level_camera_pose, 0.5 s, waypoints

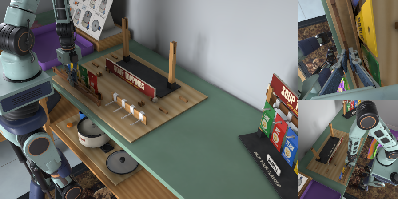R -366 984 1477, 1 100 0, 75 0 67, 7. Base. Camera 1050, 0 59 80, 100 0 0
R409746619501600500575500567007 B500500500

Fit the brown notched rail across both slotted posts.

R414715622501600500575499567000
